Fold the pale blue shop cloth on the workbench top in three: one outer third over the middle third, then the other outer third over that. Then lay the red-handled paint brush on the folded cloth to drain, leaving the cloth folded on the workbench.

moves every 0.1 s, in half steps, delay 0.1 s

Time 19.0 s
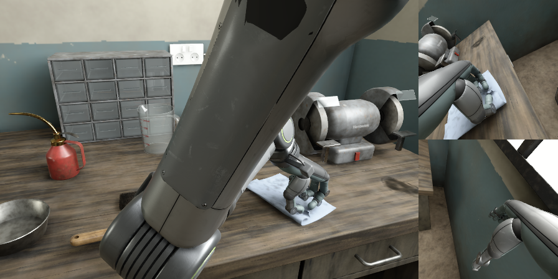C523 R745541332500600500546500589114t518487647i525624648m505625649r485625645l467623622e734524231 L553608395500600499412499453006t521461628i521426630m508448587r488452578l474453571e484561316

L520498512503500500500t500502500i500499499
L521490514t500506500i500495499
L517480512
L509466511
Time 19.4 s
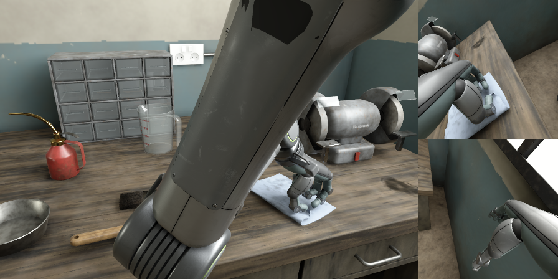C523 R745541332500600500546500589114t518487647i525624648m505625649r485625645l467623622e734524231 L557607398499600500412500453011t521465627i521423629m507448588r488452579l475453571e488562318

L497460515
L485462537
L478470563
L473480592
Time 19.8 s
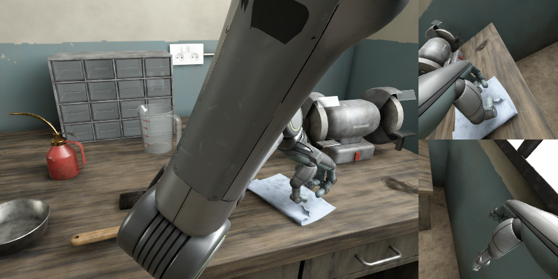C523 R745541332500600500546500589114t518487647i525624648m505625649r485625645l467623622e734524231 L557602400499600501412500453014t521467628i521421629m507448588r488452579l475453571e486561322

L471490609
L471494619
L471496619
L472500611
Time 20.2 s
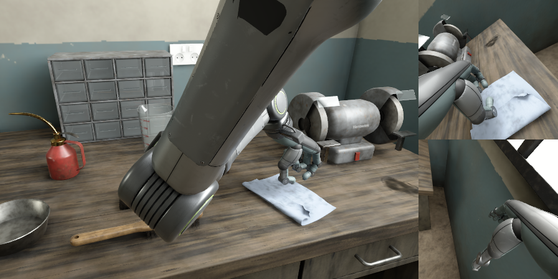C523 R745541332500600500546500589114t518487647i525624648m505625649r485625645l467623622e734524231 L553600418499600500412500453015t521467628i521421629m507448588r488452579l475453571e483555338

L475504598502500499500
L481508573
L487508551
L492504526
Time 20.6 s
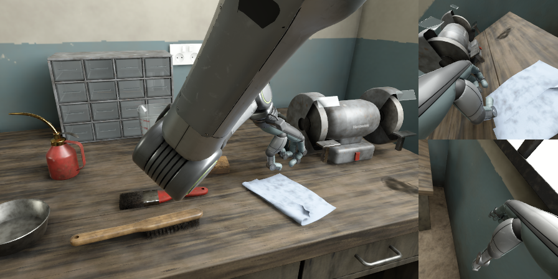C523 R744541332500600500546500589114t518487647i525624648m505625649r485625645l467623622e734524231 L549600435500600500412500453015t521467628i521421629m507448588r488452579l475453571e485550352

hold
hold
hold
hold
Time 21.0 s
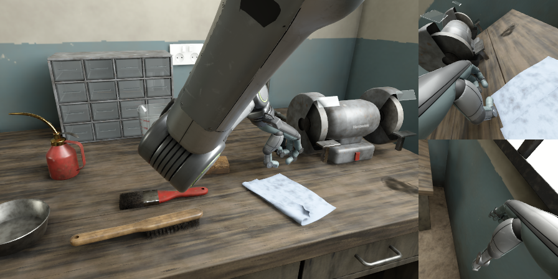C523 R744541332500600500546500589114t518487647i525624648m505625649r485625645l467623622e734524231 L548601439500600500412500453015t521467628i521421629m507448588r488452579l475453571e486549354

hold
hold
L502500499
hold
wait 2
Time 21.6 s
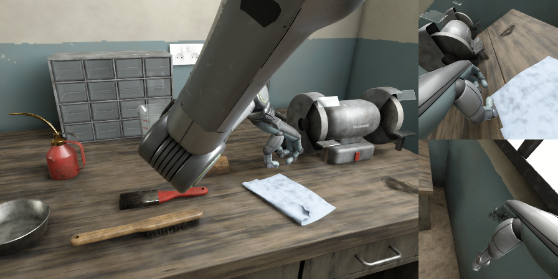C523 R744541332500600500546500589114t518487647i525624648m505625649r485625645l467623622e734524231 L548601439500600501412500453015t521467628i521421629m507448588r488452579l475453571e486549354

L499510496500492500500
L499522496500484500500
L501536494498480501500
L502542496500480500500
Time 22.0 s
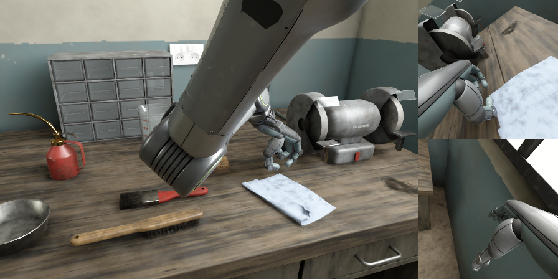C523 R744541332500600500546500589114t518487647i525624648m505625649r485625645l467623622e734524231 L548604438500600500414500449015t521467628i521421629m507448588r488452579l475453571e486550353

L502536496500486500500
L500526497
hold
hold
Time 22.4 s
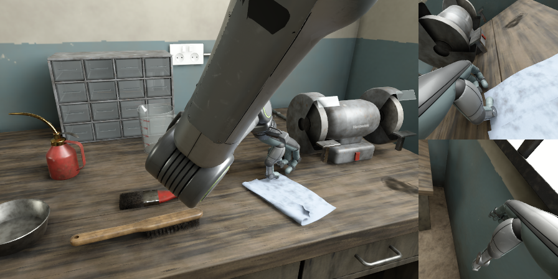C523 R745541332500600500546500589114t518487647i525624648m505625649r485625645l467623622e734524231 L549610438500600500418500442015t521467628i521421629m507448588r488452579l475453571e489553350

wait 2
L499500498
L499502498
L499504498
L499504498
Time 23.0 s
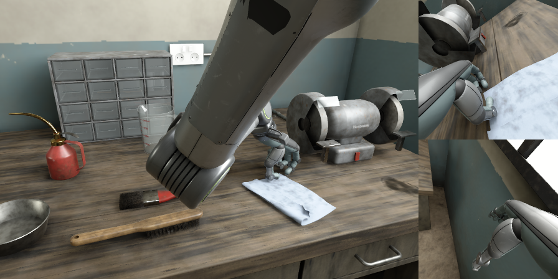C523 R744541332500600500546500589114t518487647i525624648m505625649r485625645l467623622e734524231 L549610438500600500418500442014t521467627i521421629m507448588r488452579l475453571e489553350

L498504497i499500501
hold
Lt499500501
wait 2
Lt500500501i499499501
hold
Lt500497501i500502501
L494504495t501496499i501504499m500500499r500500499l500500499
L491504495t501491497i502509497m500500497r500500497l500500497
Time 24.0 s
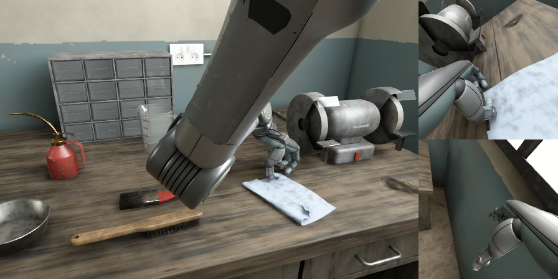C523 R745541332500600500546500589114t518487647i525624648m505625649r485625645l467623622e734524231 L549610438500600500418500442013t520466628i521422629m507448588r488452579l475453571e489553350

L489504493t502484493i503515493m500500496r500500496l501500497
L489502493t501485494i502514494m500500496l501499497
L492500493t502484493i502514493m500500496r500500497l501499497
L492500493i501510496m500500496r500500497l501499497
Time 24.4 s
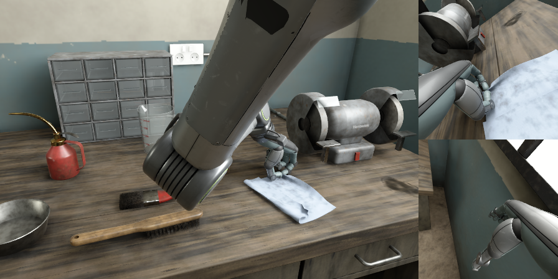C523 R744541332500600500546500589114t518487647i525624648m505625649r485625645l467623622e734524231 L547611437500600500418500442000t522452623i523435624m507448584r489452575l475453568e488553349

L492502493t501488495i502512496m500500496r500500497l500499497
L492504493t502487494i503513495m500500496r500499497l500500497
L495506496t502485493i503515493m500500496r500499497l500500497
Lm500500497r499499497l500499497
